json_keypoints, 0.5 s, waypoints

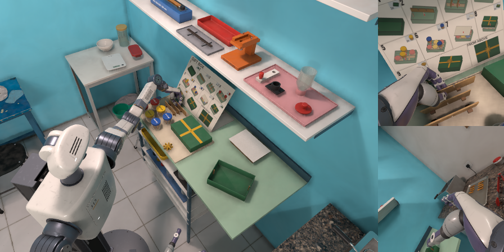R 500 -82 269, 50 86 3, 86 -50 8, 96, tips 15 -12 123, 21 106 124, 4 106 125, -13 107 122, -28 104 102. L 216 842 38, 27 -26 -93, -69 -72 0, 7, tips 15 -36 124, 23 -57 126, 7 -57 125, -10 -40 66, -21 -39 60. Camera 562 -422 1248, -14 66 -74, 98 22 1
{"right": {"points": [440.2, -186.0, 265.6, 450.4, -53.1, 264.7, 550.3, -111.3, 274.1], "thumb": [14.9, -12.0, 123.1], "index": [21.1, 105.6, 124.2], "middle": [3.9, 106.3, 125.3], "ring": [-12.6, 106.7, 121.6], "little": [-28.1, 104.4, 102.2]}, "left": {"points": [183.8, 872.5, 149.4, 207.1, 832.0, 38.1, 225.6, 851.1, 38.1], "thumb": [14.8, -35.5, 124.2], "index": [23.5, -57.0, 125.7], "middle": [6.6, -57.1, 125.4], "ring": [-9.6, -40.4, 66.3], "little": [-21.4, -38.9, 59.9]}}

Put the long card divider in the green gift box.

{"right": {"points": [440.2, -185.9, 265.6, 450.3, -53.0, 264.7, 550.2, -111.2, 274.1]}, "left": {"points": [183.7, 872.5, 149.5, 209.3, 834.4, 38.2, 223.2, 848.8, 38.3], "thumb": [15.8, -40.7, 123.6], "index": [22.8, -49.9, 125.2], "middle": [5.7, -52.2, 124.7], "ring": [-9.6, -40.4, 65.4], "little": [-21.4, -38.9, 58.9]}}
